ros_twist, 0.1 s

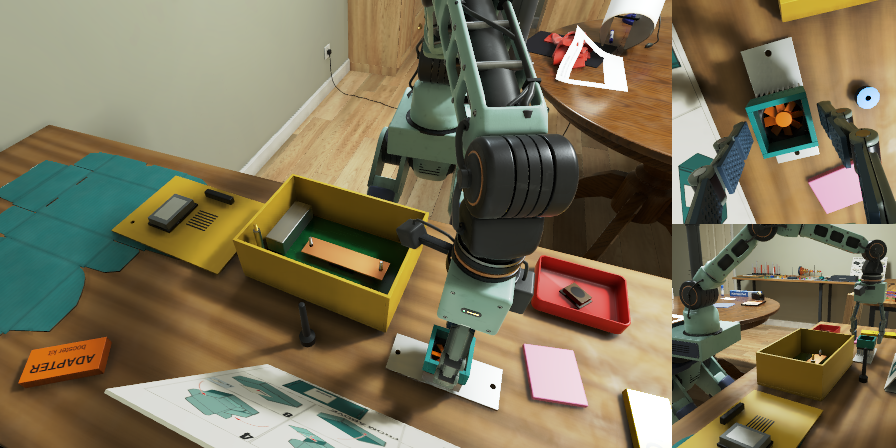R 634 107 72, 1 0 -100, -100 7 -1, 72. Base. Camera 905 56 545, -66 -25 -71, -32 95 -4

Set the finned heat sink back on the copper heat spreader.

twist: {linear: {x: -0.007, y: 0.001, z: -0.115}, angular: {x: 0.00, y: 0.00, z: 0.00}}
gripper: {position: 0.072}
cmd_vel: {linear: {x: 0.000, y: 0.000}, angular: {z: 0.00}}
